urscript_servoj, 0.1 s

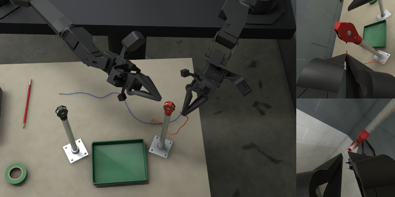R joints 44 50 45 -39 -14 -15, 591 83 312, 60 79 12, -41 43 -80, 12. L joints 28 23 71 6 33 101, 614 159 273, 68 -43 -59, -65 2 -76, 2. Camera 1031 22 1178, -45 4 -89, 1 100 4
servoj([0.7640, 0.8665, 0.7779, -0.6788, -0.2511, -0.2607]) # right
rq_move(209) # right
servoj([0.4924, 0.4020, 1.2340, 0.1090, 0.5712, 1.7688]) # left
rq_move(249) # left

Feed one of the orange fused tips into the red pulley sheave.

servoj([0.4901, 0.4015, 1.2340, 0.1169, 0.5724, 1.7485]) # left
rq_move(250) # left
